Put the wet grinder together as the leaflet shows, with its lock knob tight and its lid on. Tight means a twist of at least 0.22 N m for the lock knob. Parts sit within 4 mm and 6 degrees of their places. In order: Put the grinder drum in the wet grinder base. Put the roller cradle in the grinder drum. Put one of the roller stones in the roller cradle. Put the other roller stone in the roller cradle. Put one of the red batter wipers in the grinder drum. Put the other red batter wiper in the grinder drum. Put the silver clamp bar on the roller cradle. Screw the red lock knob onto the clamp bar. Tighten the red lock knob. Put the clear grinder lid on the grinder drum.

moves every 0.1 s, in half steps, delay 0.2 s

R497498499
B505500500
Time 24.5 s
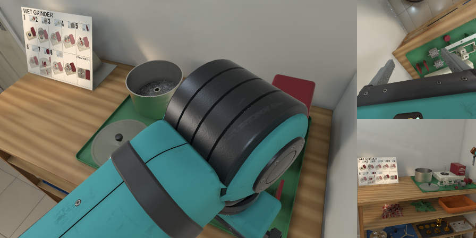C548 R507593281500600500426500567110

B518500500
B535500500
B548500500
B551500500
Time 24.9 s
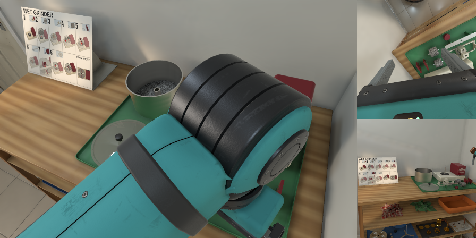C548 R510593284500600500426500567110

B545500500
B531500500
hold
hold
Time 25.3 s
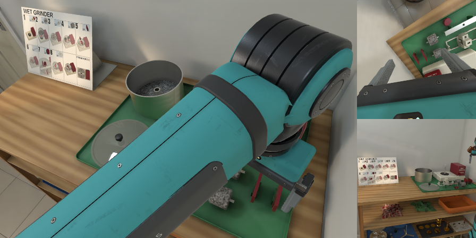C548 R523594299500600500426500567110

hold
hold
hold
hold
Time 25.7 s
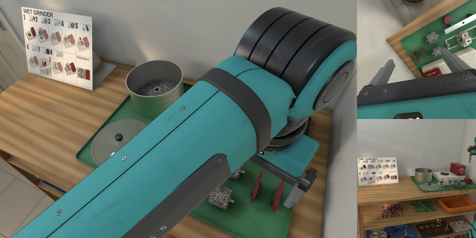C548 R523593299500600500426500567110

hold
R488498522500500500460
R475498549502498499460
R459500584503494498460
R446502608506492498465
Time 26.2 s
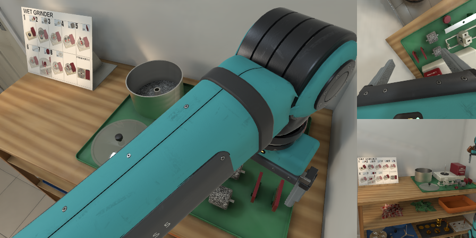C548 R524593300500600500426500567102

R439506623508488497500
R437512631511486498500
R437518631511484498500
R437524628511482498500
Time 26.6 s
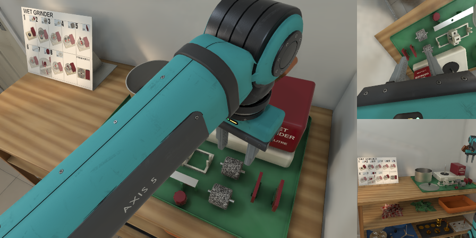C548 R516594316501600502423499564045

R439530627512482497500
R439536627512482497500
R439538627512484497500
R439538627512484497500
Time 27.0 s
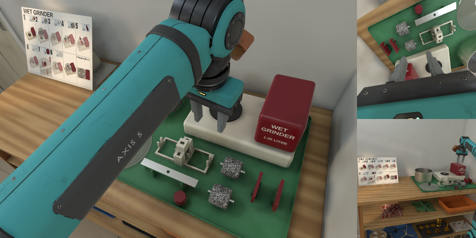C548 R506597337502600507418498557045

R439540627511484495500
R439540627511484495500
R439540627511484495500
R441540626513484494500
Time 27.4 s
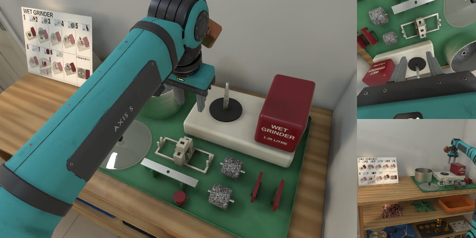C548 R497604358504599514413496549045

R441540626513482494500
R441538626513482494500
R441538626511482495500
R441540626511484495500
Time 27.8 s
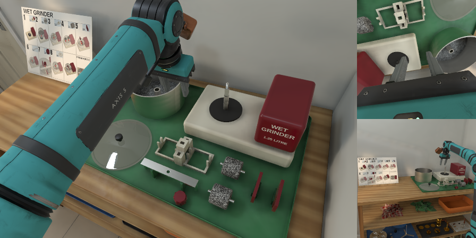C548 R487611379506598520408497540045

R441540626511484495500
R441538623512484492500
R444536619510486494500
R448536612508488495500
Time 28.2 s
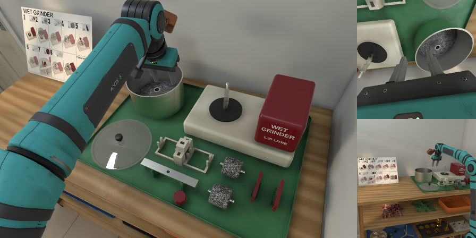C548 R477617400506596526405498531045

R456534597507492496500
R463534579
R474528552
R483526530503498501500
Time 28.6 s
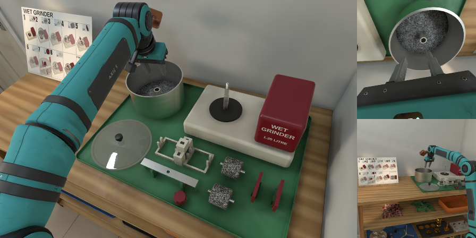C548 R468624419508595530403500524045

R493516512
hold
hold
hold
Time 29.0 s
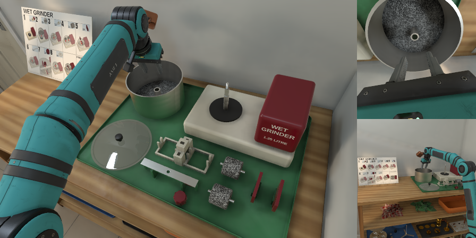C548 R464628426508595532403501523045

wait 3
R500494496
hold
hold
R500522496
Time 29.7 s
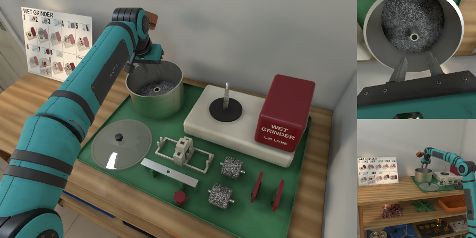C548 R464629426508594532403500523045

R500552496
R500588496
R501606497
R500604496
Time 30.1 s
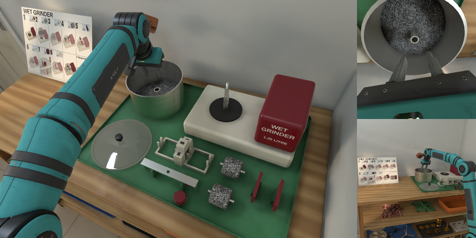C548 R464634426508594532403500523045

R500588496
R500562496
R499542498
hold
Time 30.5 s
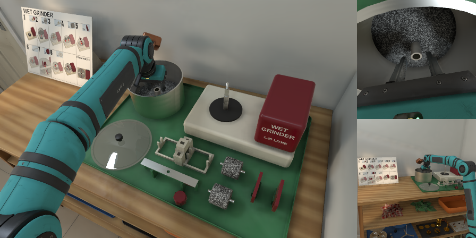C548 R464650426508594532403500523045

R499508498
R501500497
hold
hold
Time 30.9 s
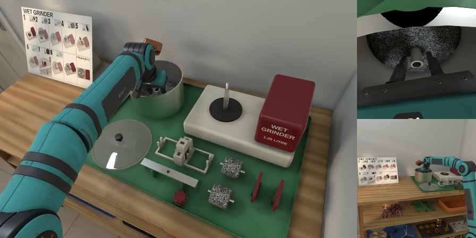C548 R464655426508594532403500523045

R501498497500500500460
R501496497500500500460
R501496497500500500467
hold
hold
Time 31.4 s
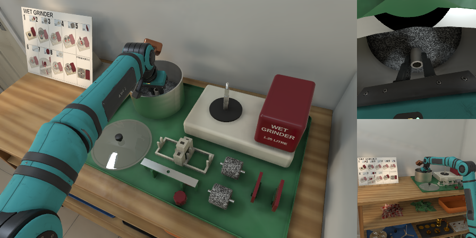C548 R464655426508594532403500523025

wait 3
R506474494
R512450490500502500500
R529412479500504500500
R544376469502508499500
R557346459503512501500
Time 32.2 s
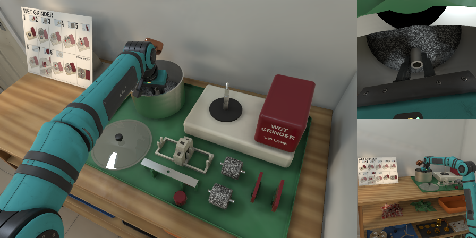C548 R465653425507595530403500523025

R566346455503516501500
R571348455504516500500
R572356456503518498500
R575362454503518498500
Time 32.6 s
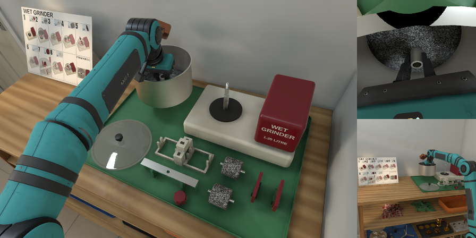C548 R475633420509595530404500529025

R580368451502518499500
R592384443503518498500
R604398436503518498500
R614422429503518498500
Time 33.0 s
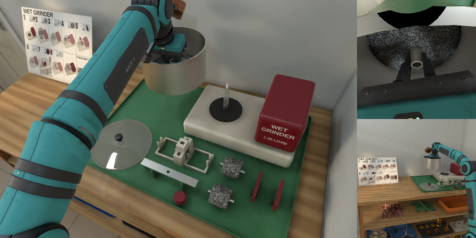C548 R487613413512595528408500539025

R621442425502518499500
R622462424503518498500
R619476426503516498500
R603484434503512498500
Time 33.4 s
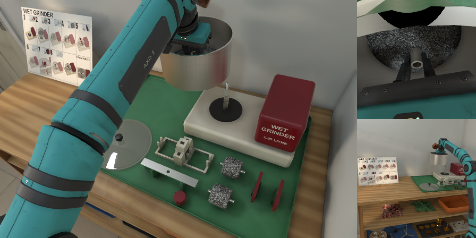C548 R505603402515595527412500548025

R585490443502508499500
R560498459
R538502473
R516498485
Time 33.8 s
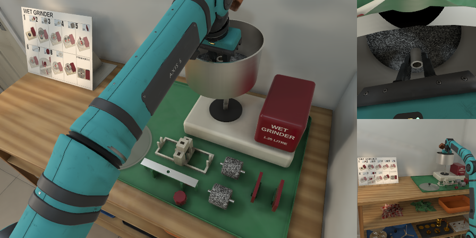C548 R522603393517595527416500554025

R505492492
hold
hold
R500506496
R500528496
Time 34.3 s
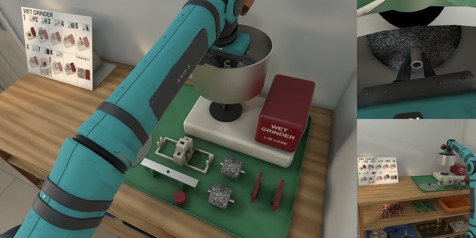C548 R526605391517595527416500554025

R500556496
R500570496
R498564494
R498548494
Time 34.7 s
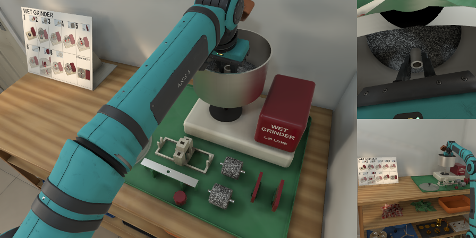C548 R526611391518594528416500554025

R497532495
R497524495
R497534495
R500544496
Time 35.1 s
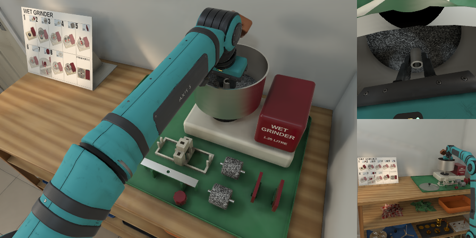C548 R526622391518595527416500554025

R500548496
R500542496
R497528495
R497516495
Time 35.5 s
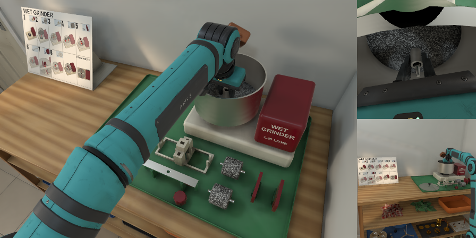C548 R526631391518594528416500554025

hold
R500494496
hold
hold
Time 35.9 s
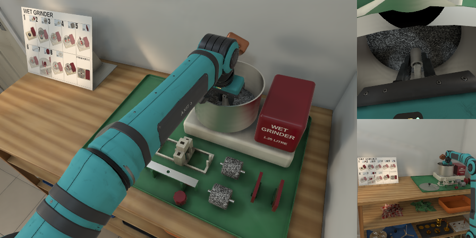C548 R526637391518595527416500554025

R501500497502500499525
hold
hold
hold
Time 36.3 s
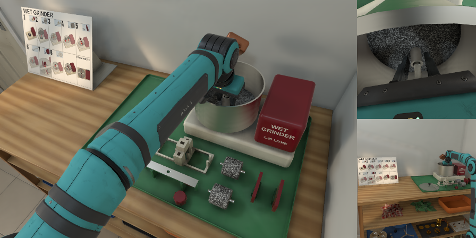C548 R526636391518594528416500554046

hold
hold
R499498498
hold
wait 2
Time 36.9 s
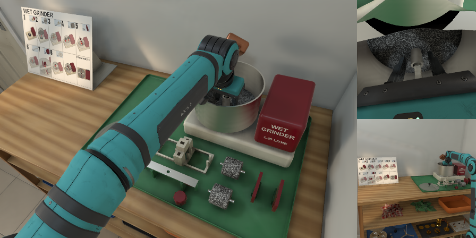C548 R526637391518594528416500554050

R499480498
R499458498
R499424498
R500398496
R496376493
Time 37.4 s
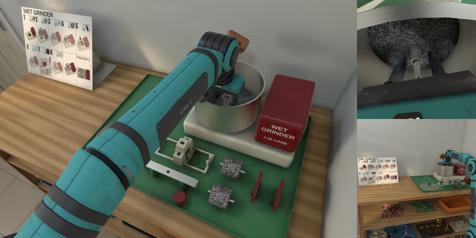C548 R526632391518594528416500554050

R489372486
R461398465503498498500
R433434441507496496500
R409466421510494494500
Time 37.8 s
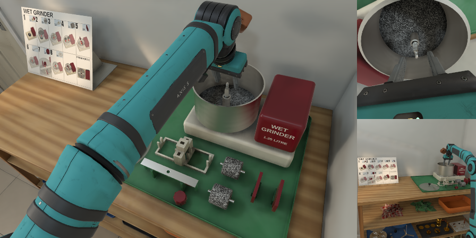C548 R525615390518594528416500554050

R398486411515494493500
R399510413515494493500
R403532415516494492500
R413558423516494492500
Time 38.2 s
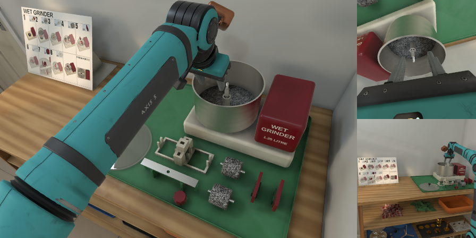C548 R511609378520592534414500552050

R422578431515494490500
R435592444513494491500
R446598454512494492500
R460590464509494496500
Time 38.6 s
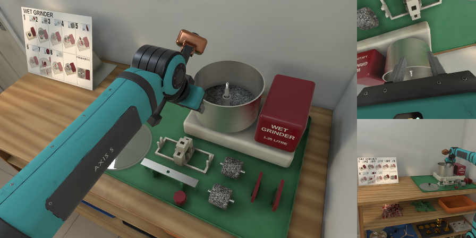C548 R497619366524587543413500549050

R468578473508496497500
R481558481
R488542489
R493524493
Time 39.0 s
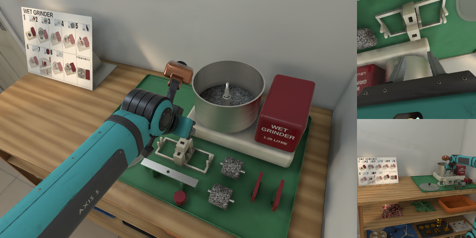C548 R490633360525584548411500546050

hold
hold
hold
hold
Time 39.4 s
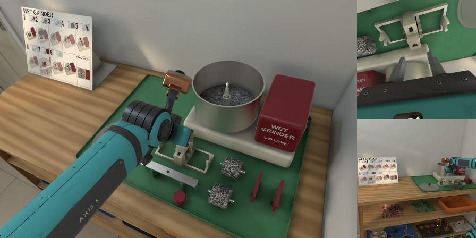C548 R489638359525584549411500546050

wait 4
R498520501
R498544501
R498562501
R500564500
R499552498
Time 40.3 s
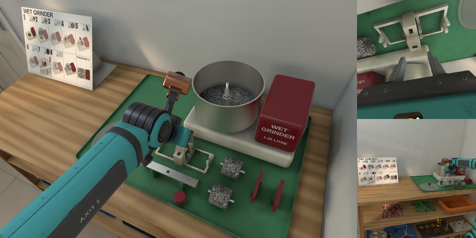C548 R489641360525584549411500546050

R499540498
hold
hold
hold
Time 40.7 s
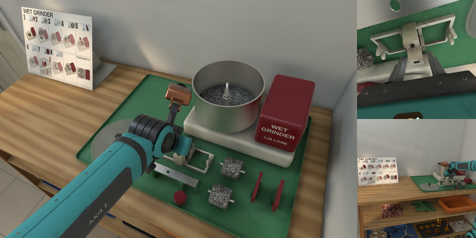C548 R489650360525584549411500546050

hold
R499498498500500500460
R499498498500500500460
R499498498500500500460
R501498497500500500471
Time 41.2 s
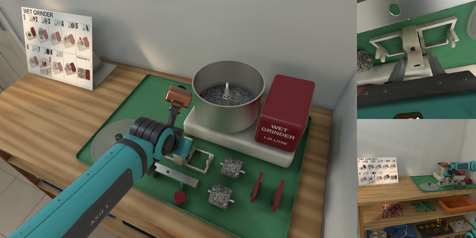C548 R489651360525584549411500546050

hold
hold
R499498498
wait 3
R500476500
R502448499
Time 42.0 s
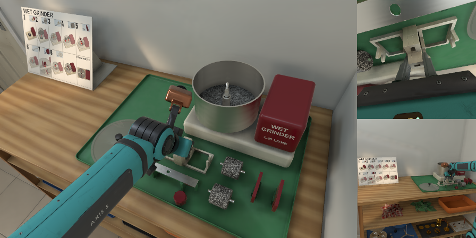C548 R489651360525584549411500546028

R504408502
R508376505
R510358508
R514350510
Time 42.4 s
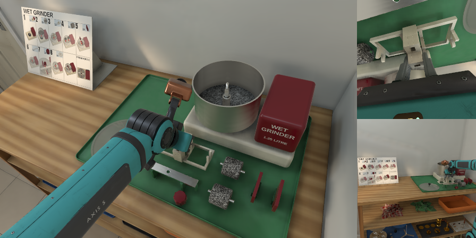C548 R490643360525584548411500546028

R515350512
R516350514
R525354520
R537360531
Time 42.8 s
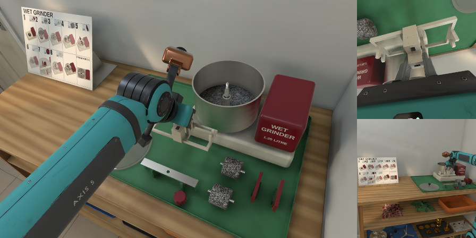C548 R492619362525584548411500546028

R559382550
R579408568
R596444583
R605470589
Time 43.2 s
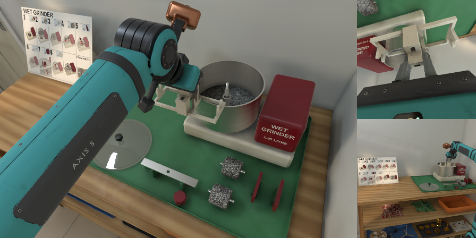C548 R498598368525584548411500546028

R606494591
R602508584
R584526572
R564540552
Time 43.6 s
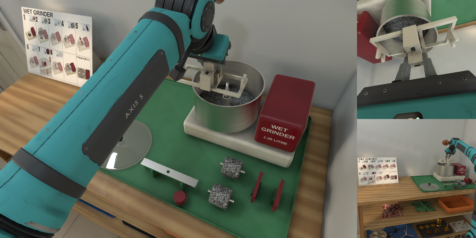C548 R515593383524584548411499546028

R538542530
R519536514
R506520506
hold
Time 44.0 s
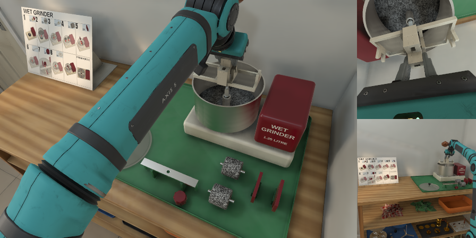C548 R526599392525584548411500546028

R500502500
hold
hold
R500518496
R500540496
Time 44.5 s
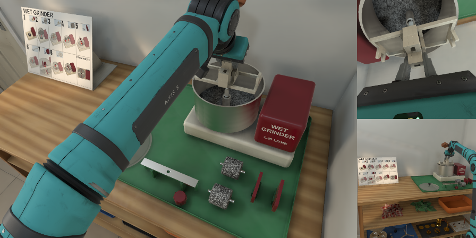C548 R526602392525584549411500546028

R500556496
R501558497
R499546498
R499534498
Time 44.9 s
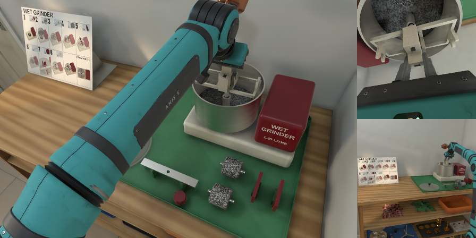C548 R526607392525584549411500546028

R498518497
hold
hold
hold
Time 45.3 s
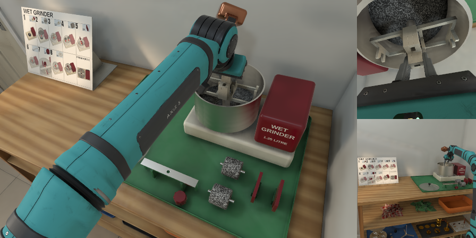C548 R526614392525584549411500546028

hold
R501498497
R501504497
R499508498
R499510498
R499510498
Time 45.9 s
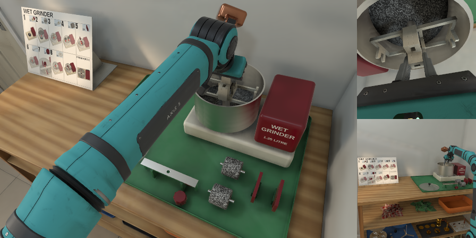C548 R526615392525584549411500546028

R499510498
R500510496
R498510497
R500510496
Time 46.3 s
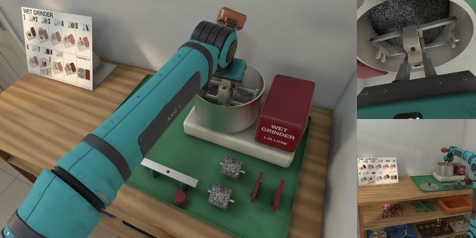C548 R526617392525584549411500546028

R499510498
R499512498
R499510498
R499510498
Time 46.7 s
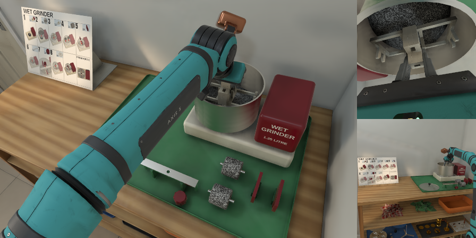C548 R526619392525584549411500546028

R501510497
R501510497
R501512497
R498510497
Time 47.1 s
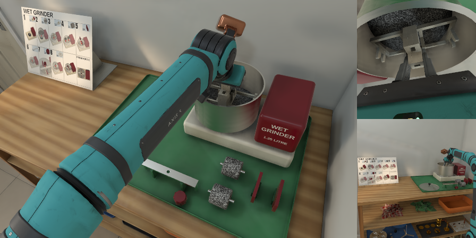C548 R526622392525584549411500546028

R498512497
R498510497
R499510498
R499510498
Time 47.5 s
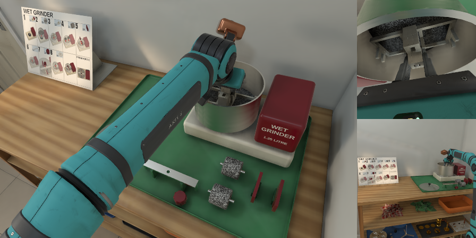C548 R526624392525584549411500546028

R499510498
R499512498
R501510497
R501508497
